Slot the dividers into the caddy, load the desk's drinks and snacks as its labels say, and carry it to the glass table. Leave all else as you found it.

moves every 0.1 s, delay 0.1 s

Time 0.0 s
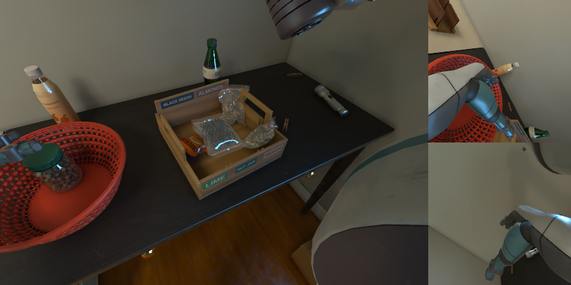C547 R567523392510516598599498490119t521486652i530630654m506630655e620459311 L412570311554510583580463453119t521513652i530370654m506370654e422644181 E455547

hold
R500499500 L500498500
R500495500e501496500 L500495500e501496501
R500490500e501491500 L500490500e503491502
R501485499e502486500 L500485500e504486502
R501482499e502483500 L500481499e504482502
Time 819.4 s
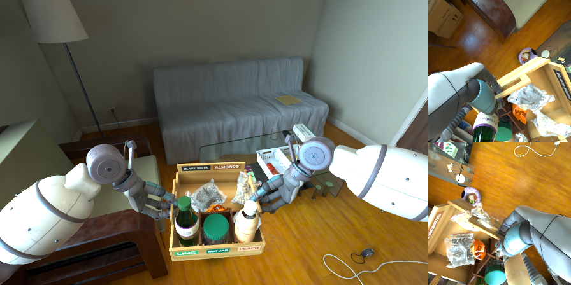C537 R533637355412547492547588505004t520552651i529575654m505578654e650579275 L469637348588548506547412504005t522451652i529426653m505424653e364625264 E508536

B502501513
B502501511
B502501509
B502501507
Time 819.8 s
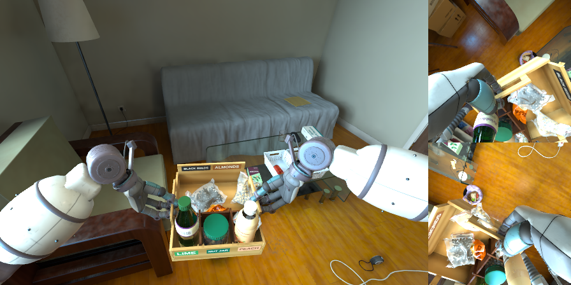C537 R533637355412547492547588505004t520552651i529575654m505578654e650579275 L469637348588548506548412504005t522451652i529426653m505424653e364625265 E508536

B501500506
B501500504
B501500502
hold
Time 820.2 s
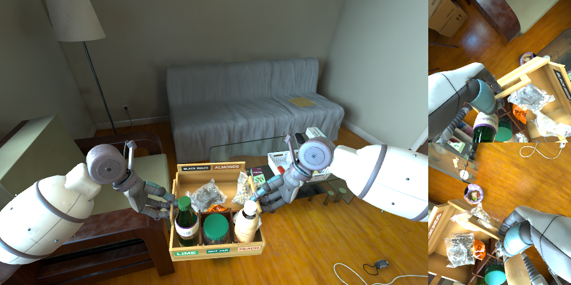C537 R533637355412547492547588505004t521552651i529575654m505578654e650579274 L469637348588548506548412504005t522451652i529426653m505424653e364625265 E508536

hold
hold
hold
hold
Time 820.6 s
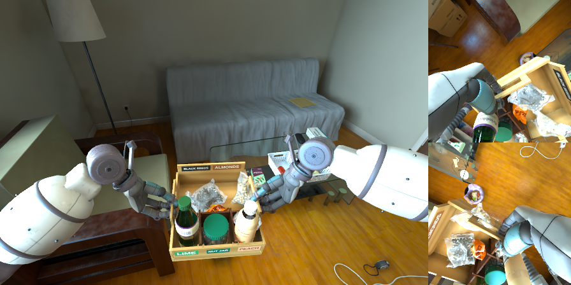C537 R533637355412547492547588505004t521552651i529575654m505578654e650579274 L469637348588548506548412504005t522451652i529426653m505424653e364625265 E508536

hold
hold
hold
hold
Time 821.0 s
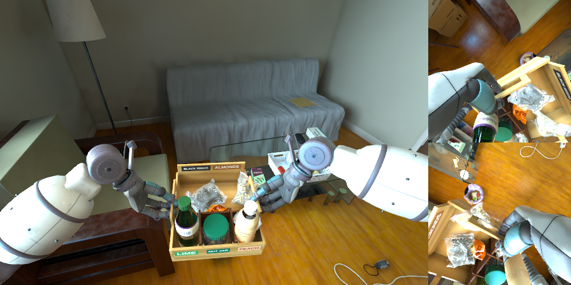C537 R533637355412547492547588505004t521552651i529575654m505578654e650579274 L469637348588548506548412504005t522451652i529426653m505424653e364625265 E508536

hold
hold
hold
hold
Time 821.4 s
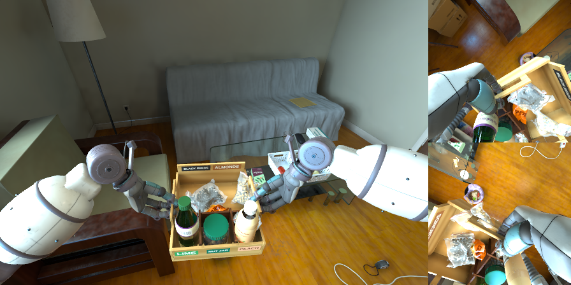C537 R533637355412547492547588505004t520552651i529575654m505578654e650579274 L469637348588548506548412504005t521451652i529426653m505424653e364625265 E508536

hold
hold
hold
hold
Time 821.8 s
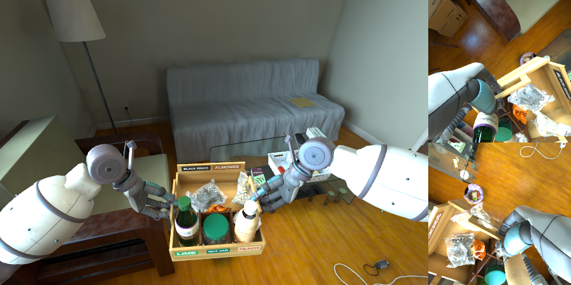C537 R533637355412547492547588505004t521552651i529575654m505578654e650579274 L469637348588548506548412504005t521451652i529426653m505424653e364625265 E508536

hold
hold
hold
hold
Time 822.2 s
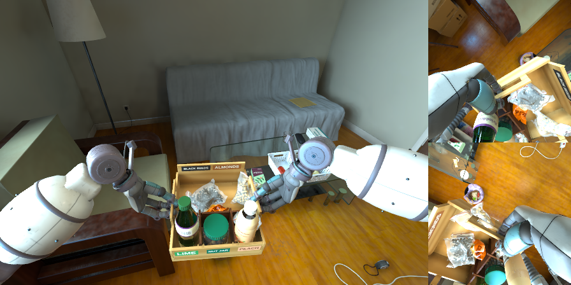C537 R533637355412547492547588505004t520552651i529575654m505578654e650579274 L469637348588548506548412504005t521451652i529426653m505424653e364625265 E508536

hold
hold
hold
hold
